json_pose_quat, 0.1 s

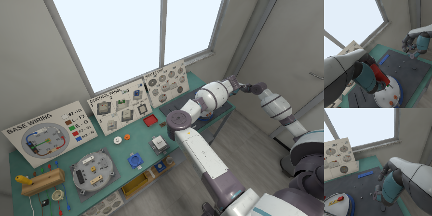R 643 -557 137, 34 54 -77, 85 -53 0, 6, tips 24 40 133, 27 77 135, 9 55 93. L 632 -371 222, 0 -1 -100, -92 39 0, 35, tips 28 -28 154, 29 -86 155, 6 -82 153. Base. Camera 238 438 1034, 49 -39 -78, -58 -81 3
{"right": {"position": [0.643, -0.557, 0.137], "rotation": [0.164, -0.824, -0.455, -0.297], "gripper": 0.006, "thumb": [0.024, 0.040, 0.133], "index": [0.027, 0.077, 0.135], "middle": [0.009, 0.055, 0.093]}, "left": {"position": [0.632, -0.371, 0.222], "rotation": [0.004, 0.551, -0.835, 0.005], "gripper": 0.035, "thumb": [0.028, -0.028, 0.154], "index": [0.029, -0.086, 0.155], "middle": [0.006, -0.082, 0.153]}, "base": [0.000, 0.000, 0.000]}

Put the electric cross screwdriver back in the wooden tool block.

{"right": {"position": [0.643, -0.556, 0.136], "thumb": [0.024, 0.039, 0.133]}, "left": {"position": [0.631, -0.370, 0.229], "rotation": [0.005, 0.551, -0.835, 0.005], "gripper": 0.020, "thumb": [0.030, -0.056, 0.146], "index": [0.029, -0.065, 0.149], "middle": [0.006, -0.076, 0.151]}}
